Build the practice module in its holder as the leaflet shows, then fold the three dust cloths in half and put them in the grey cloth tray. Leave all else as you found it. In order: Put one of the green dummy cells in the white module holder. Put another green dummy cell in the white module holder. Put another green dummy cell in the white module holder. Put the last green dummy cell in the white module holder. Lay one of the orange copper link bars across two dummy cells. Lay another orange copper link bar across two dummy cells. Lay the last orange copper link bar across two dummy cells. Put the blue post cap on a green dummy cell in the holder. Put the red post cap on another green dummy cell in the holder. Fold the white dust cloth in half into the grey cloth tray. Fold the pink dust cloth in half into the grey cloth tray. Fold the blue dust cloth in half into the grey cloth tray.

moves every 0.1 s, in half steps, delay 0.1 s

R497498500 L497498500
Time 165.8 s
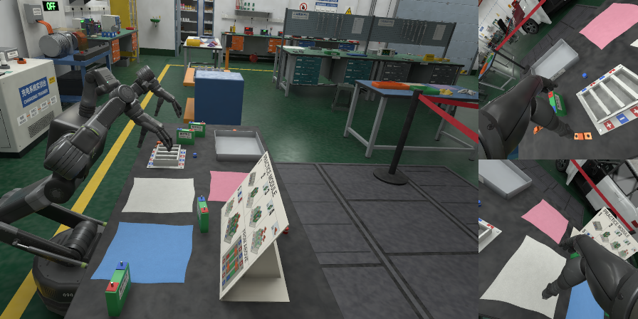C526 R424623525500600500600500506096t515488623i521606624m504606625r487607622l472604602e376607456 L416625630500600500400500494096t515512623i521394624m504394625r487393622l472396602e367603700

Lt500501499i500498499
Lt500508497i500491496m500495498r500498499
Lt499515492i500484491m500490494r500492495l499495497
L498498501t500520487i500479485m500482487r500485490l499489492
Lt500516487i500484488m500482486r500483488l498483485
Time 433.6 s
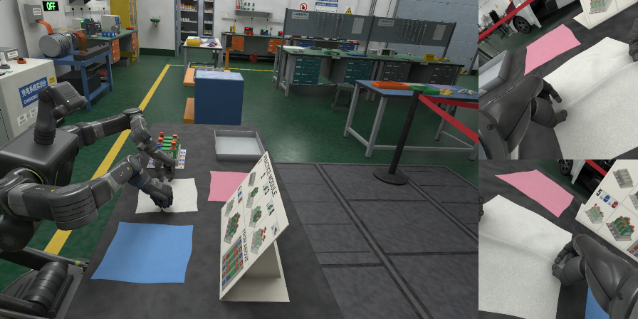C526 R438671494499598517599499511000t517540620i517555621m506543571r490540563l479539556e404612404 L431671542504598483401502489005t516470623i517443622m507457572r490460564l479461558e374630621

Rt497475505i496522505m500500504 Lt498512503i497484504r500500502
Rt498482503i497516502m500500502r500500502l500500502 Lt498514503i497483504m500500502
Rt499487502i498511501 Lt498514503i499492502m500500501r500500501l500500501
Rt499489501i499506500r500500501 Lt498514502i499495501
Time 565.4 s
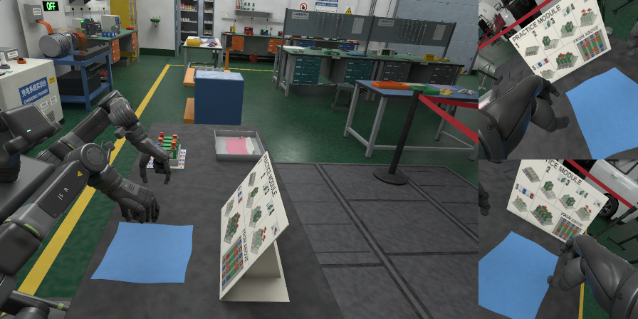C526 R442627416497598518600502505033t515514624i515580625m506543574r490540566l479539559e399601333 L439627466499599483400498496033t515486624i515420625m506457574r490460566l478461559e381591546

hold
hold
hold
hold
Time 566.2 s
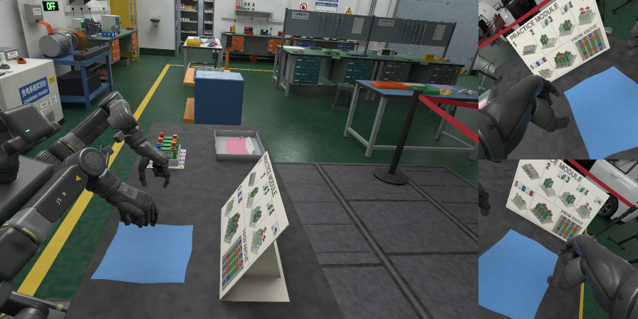C526 R441631415498598518600502505032t515514624i515580625m506543574r490540566l479539559e399602331 L439631465499599483400498496032t515486624i515421625m506457574r490460566l478461559e382592545

R493574488t500506500i500495500m500501500l500501500 L496574488t500495500i500504500
R493578488t500499500i499500500m500500501r500500501l500500501 L496576488t500498500i500502500e519520498
R492578486500502500500t500499500 L496578488500502500500t500494500i500506500e519520498
R493578488t500499500i500501500e497532482 L497578490t500500501i499500500e520522497
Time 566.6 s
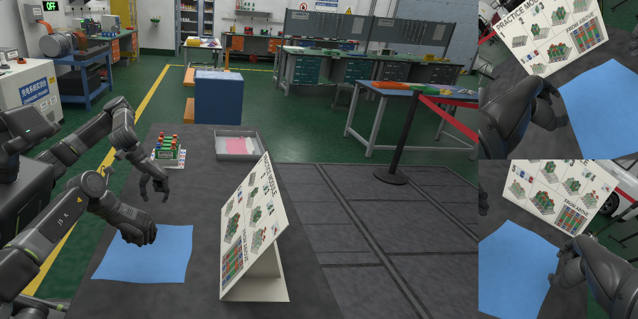C526 R440645413498598518600502504027t515518624i515576625m506543574r490540566l479539560e399609327 L439645463499599483400498497028t515482624i515424625m506457574r490460566l478461559e385596545

R494578489499502498500 L497578490499502498500i500499500
R494576492 L497576492i500498500
R495568494 L496570495
R496560498 L499562498
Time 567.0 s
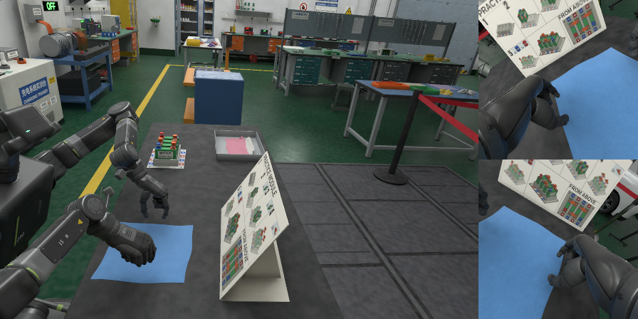C526 R440660410498598517600501503027t515517624i515576625m506543575r490540567l479539560e399616324 L439660462499598483400499498027t515482625i515424625m506457574r490460566l478461559e389601545

R497548500 L497546500
R497534500 L498532501e509512498
R499516498 L497516500
hold
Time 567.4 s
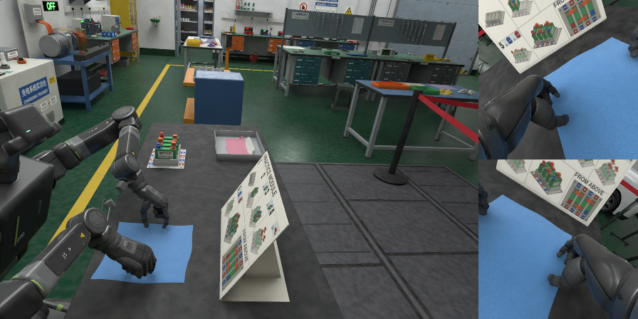C526 R439669410498599517600501503027t515517624i515576625m506543575r490540567l479539560e399621323 L439669461499598482400499498027t515483625i515424625m506457574r490460566l478461559e392606545

R498500501 L497500500
hold
R498498501
hold
hold
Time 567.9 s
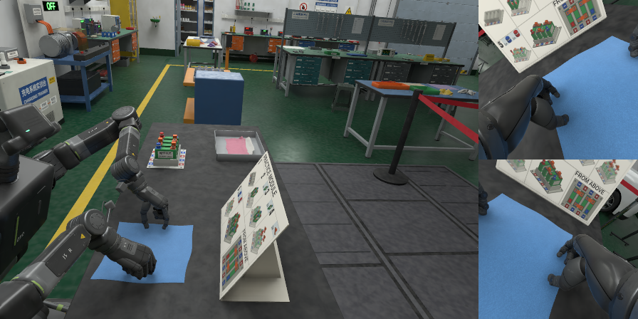C526 R439670410498599517600501503027t515517624i515576625m506543575r490540567l479539560e399621323 L438670461499598482400499498027t515483625i515424625m506457574r490460566l478461559e392606544

L500496500
L501498502
hold
L498498501
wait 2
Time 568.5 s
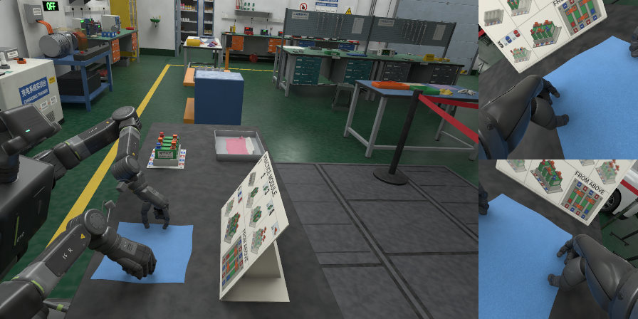C526 R439670410498599517600501503027t515517624i515576625m506543575r490540567l479539560e399621323 L439669462499598482400499498027t515483625i515424625m506457574r490460566l478461559e392606545

R497500500 L497500500
R498504501 L497504500
R498506501 L499506498
R498508501 L499508498
R497508502 L499508498
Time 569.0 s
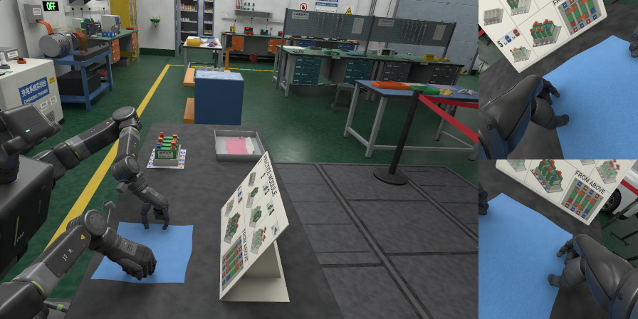C526 R440670410499599517600501502027t515517624i515576625m506543575r490540567l479539560e399622323 L439670461499598482400499498027t515483625i515424625m506457574r490460566l478461559e392606544

R497508502 L499510498
Lt500500499
R498508501500500503500 L497508500
hold
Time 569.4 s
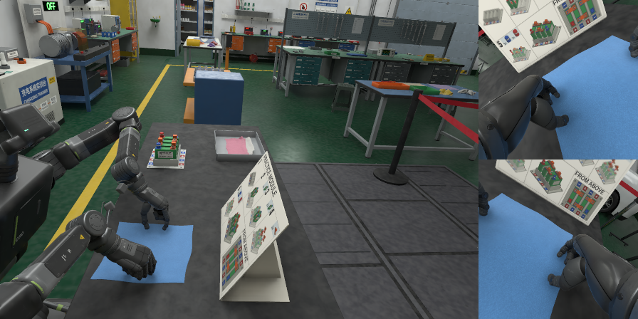C526 R439670410500598517600500502027t515517624i515576625m506543575r490540567l479539560e400622323 L439670461499598482400499498028t515483624i515424625m506457574r490460566l478461559e393606544

L497506500
R497506502t500505500i501496500r500500499l500500499 Li500501500
Rt501516498i502486498m500500497r500500497l500500498 Lt501487498i501513498m500500499r500500499l501500499
Rt502526494i503476494l501500497 Lt502474495i503525494m501500497r500500497l501500497
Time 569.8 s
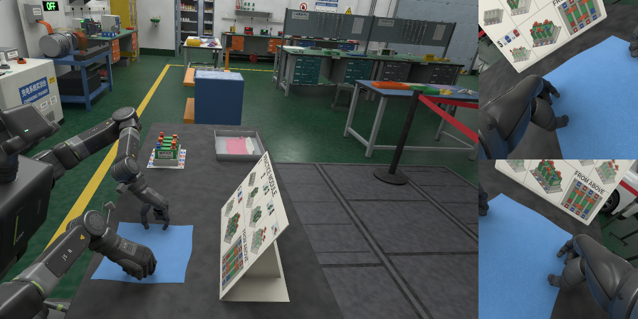C526 R440670410500598517600500502026t515518624i515575625m506543575r490540566l479539560e400622323 L439670461500598482400500498028t515484624i515424625m506457574r490460566l478461559e393606544

Rt502527493i503473493m500500497r500500497 Lt503466490i504533489
Rt502521493i503478493m500500497r500500497l501501497 Lt503472490i504530489m500500497r500500497l501500497
Rt500508499i500495500m500500497r500500497 Lt501487496i502511497m500500497r500500497l501499498
Rt500502501i500501502m500500497r500500497l500500498 L497502500t500495500i500504501m500500497l501499498
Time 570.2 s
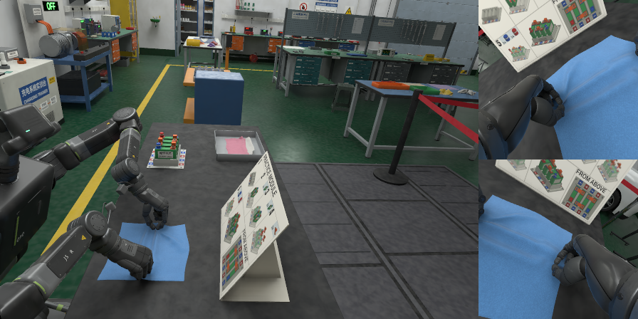C526 R439671411498598517600501502000t517539620i518553620m506543570r490540562l479540556e400622324 L439671461499598482400499498000t518461620i520447620m506457570r490460562l479461556e393607544

R497504500t499499501i499503502m500500497r500500497l500500498 Lt498499501i496500501m500500497r500500497l500500498
Rt499498501i499503502m500500497l500500498 L497506500t499500501i498499501m500500497l500500498
Rt499497502i499503502m500500497r500501498l500501498 Lt499502501i499498501m500500497r500499497l500500498
R500506500t499495502i499504502m500501498 L498508501t499504502i499497502l500499499
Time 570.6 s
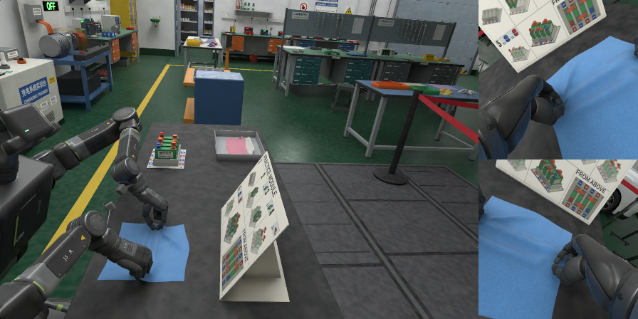C526 R439671411499598517600501502000t517540621i517555623m507543566r490540559l479540553e400622323 L439671461500598482400499498000t516460621i517445622m507457566r490460559l479460553e393607544

Rm500501501r499502500l500501500 Lt499505502i499496502m500499499r499498499
Rt499494502i499505502m500500502l500500501 Lt499506502i499495502m500499501r499499501l500499501
Rt499491502i499509502r500500502l501499503 Lt499509502i499491502m500499504r500500503l500500502
Rt498487502i498512502m500500502r500499506l500499503 Lt499513503i498487503m500500504r500501503l500501505
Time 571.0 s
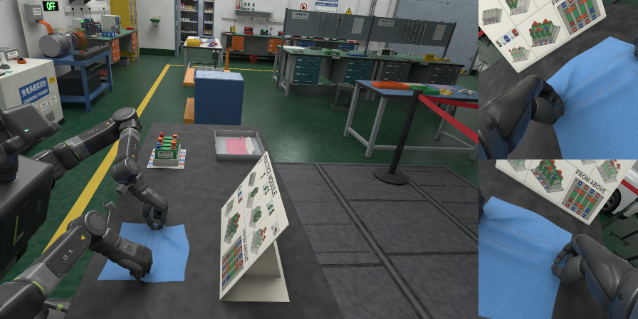C526 R439671411499598517600501502000t517539622i517555623m507544567r490542559l478541553e400622324 L439671461500598482400499498000t516461622i517445623m507456565r490458558l479459553e393607544

Rt498486502i498514502m500498505l500500504 L497506502t499514503i498486503m500501507r500501507l500501503
Rt498484503i498514503r500500504l500500503 Lt499517503i498484503
Rt498484503i498515503m500499504r500500502 Lt499518503i498483503m500501504l500500502
Rt498483503i498516503r500500502l500500501 L498508501t498517503i498484503m500500502
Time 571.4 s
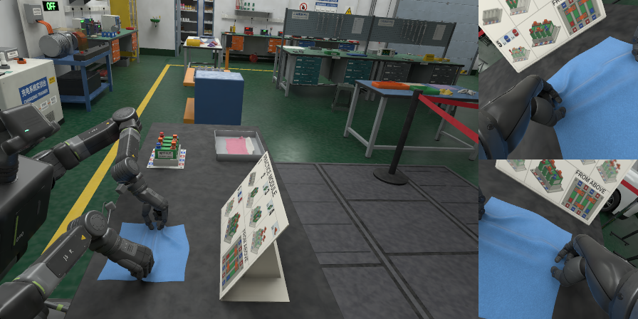C526 R440671411499598518600501502002t516534622i516560624m507542572r490541565l478540558e400622324 L439671461500598482400499498004t516467623i516439624m507457573r490460565l478460557e393607544

R497506500t498484502i498516502l500500501 Lt498515502i498484502
Rt499486502i498517502m499501501 L498508501t497515502i497485502l501500501
Rt499487502i498516502 Li497485502
Rt500500501i500503501l501499501 L497508502t499501501i500497501
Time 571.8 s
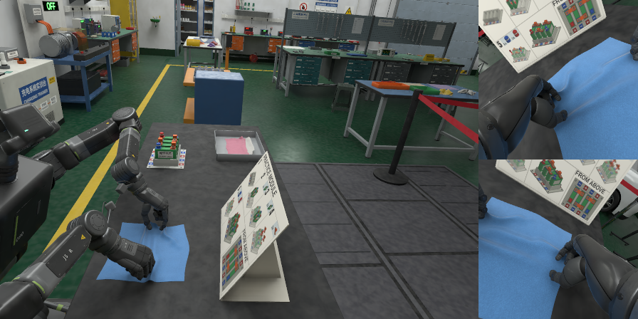C526 R440670411499598518600501502014t515526624i515567625m506543573r490540566l478540559e400622324 L439670461500598482400499498014t516474624i515433625m507457574r490460566l479460559e393607544

Rt501512497i501490498m500501499r500500498l501499499 L497508502t500489498i501509498m500500498r500500498l500500499
Rt502523493i503479494m500500497r500500497l501500497 Lt501480494i503518494m500500497r500500497l500500497
R497506500t502525491i503475491 L498506501t501478493i503520493m500500497
Rt503524489i505472487m500500497r500500497l501500497 Lt502470488i504522490m500500497r500500497l501499498
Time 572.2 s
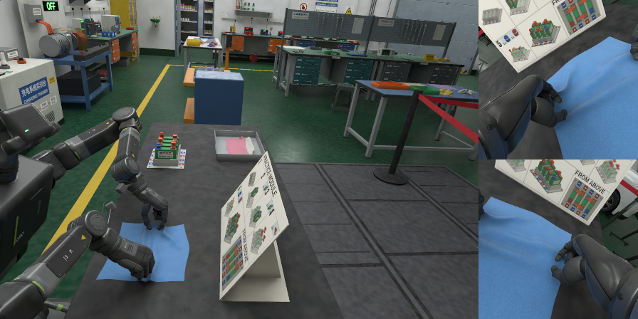C526 R440671411499598517600501502000t517541620i517556622m506543572r490540564l479539557e400622324 L438671461499598482400499498000t517466622i517445622m507457572r490460564l479460557e393607544

R496500501t502517492i504482491m500500497r500500497l500500498 Lt502477490i503516492m500500497r500500497l501499498
R496502501t502514494i503485493m500500497l500500498 L498500501t502481492i503515494m500500497l501499498
R496504501t501511496i502487495m500500497r500500497l500500498 L498502501t501484493i502513495m500500497r500500497l500500498
Rt501507498i502491497m500500497l500501498 L498506501t501487495i502510496m500500497l500500498
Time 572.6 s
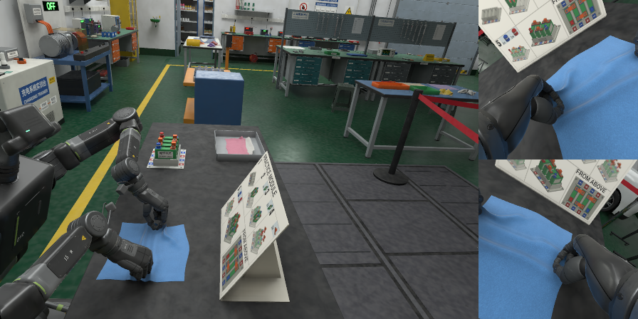C526 R440671411499598517600501502000t516544620i517553621m506543568r490540561l479540555e400622323 L439671461499598482400499498000t517458621i517449621m507457568r490460561l479459554e393607544

R497508502t500503500i501495499m500500497r500501497l500501498 Lt500492498i501506498m500500497r500499497l500500498
Rt500500501i500498500m500500497l500501498 L498508501t500497500i500502500m500500497r500499497l500499498
Rt499498501i499500501r500501498 Lt500500501i500500501
Rt500502500i500497500m500501498r500501498l500501499 Li500500501m500499498r500499498
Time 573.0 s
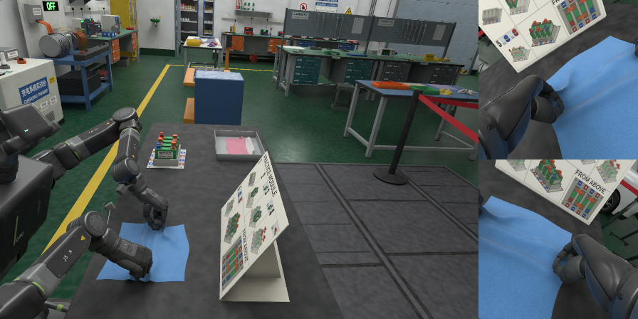C526 R439671411499598517600500502000t516543621i517554622m506544564r490541558l478541552e400622324 L439671461500598482400499498000t516457621i517447622m507456564r490459557l478459552e393607544

R498508501t500502500 Lt500502501i500499501
Rt501511496i502489496m500501500r499501500 Lt500494498i501506498m499499501r500499501l500500501
Rt503522489i505478489 L498508501t501484493i502515493
R496508501t503523488i505478488 Lt502480491i504519490m500500501r499499500
R496506501t502521490i504480490r500501499 L498506501i504518491m500500499
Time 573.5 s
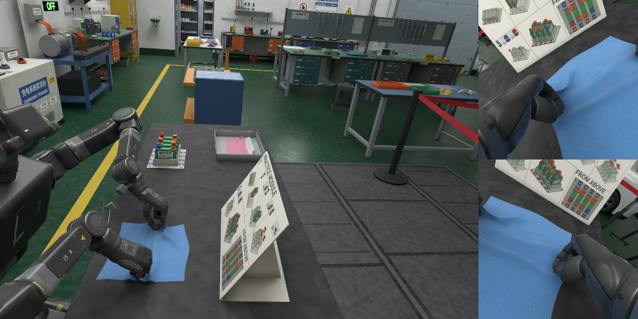C526 R440671411499598517600500502000t516544621i517552623m506545563r490542557l478542551e400622324 L439671461499598482400499498000t516457621i517448623m506455564r490457557l478458552e393607544

Rt503525487i505475486m500500499 Lt503475487i505524487l500500499
Rt504526486i505474485 Lt503473485i505526485
Rt505527485i506473484 Lt503472485
Li505526484
Rt505527485 L498504501i505527484r500500499
Lt503472485
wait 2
R496504501t504524487i505475486m500500501 L498502501t503474487i505525486r500500501
R496502501t502511496i502487495m500501504r500499504l501499503 L498500501t501488495i502512494m500499503r500501502l501502502
R496498501t501495502i500502501m500499508r500498508l501498507 L498496501t499505501i499497501m500503506r500502505l501503505
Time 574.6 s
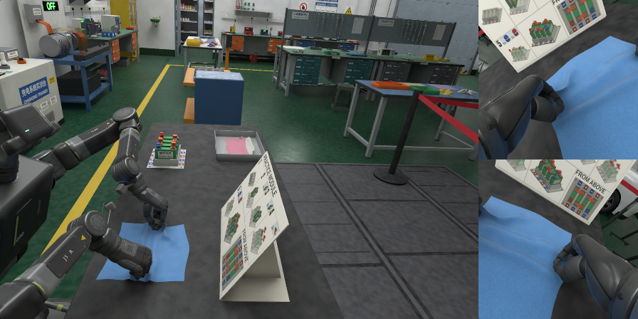C526 R440671411499598517600501502000t515544621i517553623m506545563r490543556l478542551e400622323 L439671461499598482400499498000t516456622i517448623m506455563r490458556l478459551e393607544

R496494501t501488503i499508502m500499509r500499506l500498505 L498492501t499510502i499492502m500501506r500502508l501502507
R498490501t500488502i498510502 L498488501t499513502i498489502r500501507
R498488501t500489502i498509502m500499504r500500502l500500502 L498484501t499509502m500500502
R498486501t500490501i499508501m500500502 L496484501t500509501i499491501m500500502r500500502l500500502
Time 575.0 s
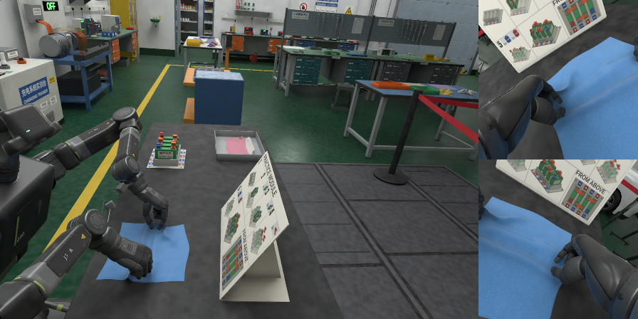C526 R439670411498599517600501502004t515533624i516561625m506544573r490541563l478539557e400622324 L439670461499598482400499498004t515467624i516439625m506456570r490460565l479461558e393606544

R497488500t500497500i500502500r500500502 L494486502t500503500i500498500m500500502
R497488500500498500500t500494500i500506500r500500501l501500501 L494490502501498502500t500506500i500494500m500500502
R497490500t500499500i500501500r500499501 L494492502t500501500i500499500m500500502
R498492501501498502500t500494500i500506500 L496492501t500506500i500494500m500500502
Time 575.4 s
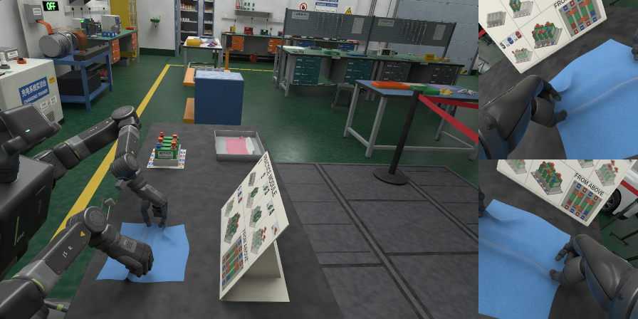C526 R439668411498599517600501503013t515527624i515567626m506544574r490541565l479539559e400621323 L438667462499599483400498497014t515473624i515433625m506457572r490460566l478461560e392605545

R499494498501498502500t500490500i500510500 L496494501t500510500i499490500
Rt500487500i500513500 Lt500513500i499488500
Li500491500
R498498501
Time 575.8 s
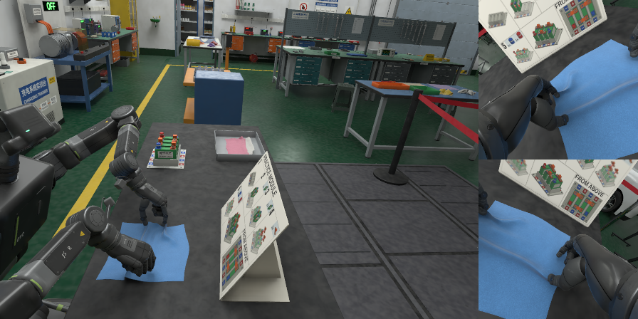C526 R439667411497598518600502504030t515516625i515578626m506544574r490540566l479539559e399621323 L438667462499599483400498497030t515484624i515422626m506457574r490460566l478461560e391605545

hold
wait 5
R497494500 L498494501
R498490501 L498490501
R500482500 L500482500
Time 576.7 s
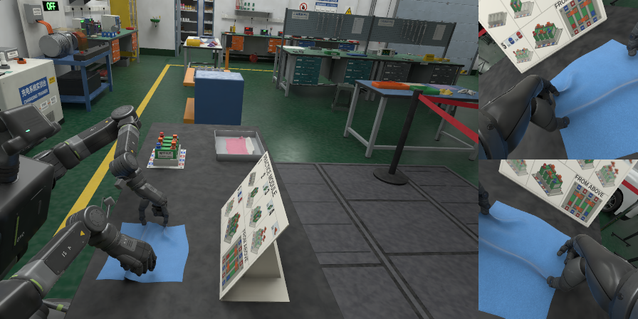C526 R439666411497598518600502504034t515513624i515580626m506544574r490540566l479539559e399621323 L438666462499599483400498497034t515487624i515419626m506457574r490460566l478461560e391605545

R506478501 L503480500
R514480502500500503500 L508480501501500502500
R522486503500500507500 L516486501499500506500
R531492504500500510500 L524490502499500508500
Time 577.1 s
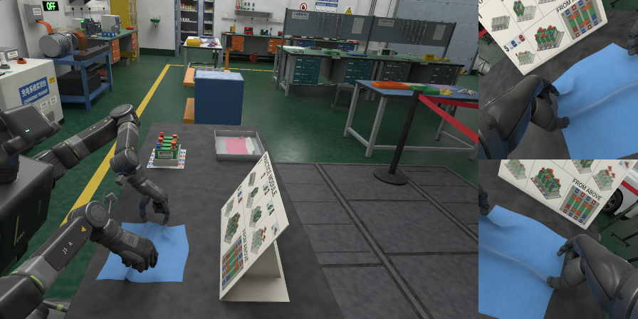C526 R441663411496598517600503504034t515513624i515580626m506544574r490540566l479539559e399619324 L439663462498599483400498497034t515487624i515419626m506457574r490460566l478461560e391604545

R537494502499500511500 L528494501499500511500
R540496502499500511500 L531496501500502513500e512498486
R540496502499500511500e516492521 L533496500500502513500
R540496502500500510500 L534496502500502513500
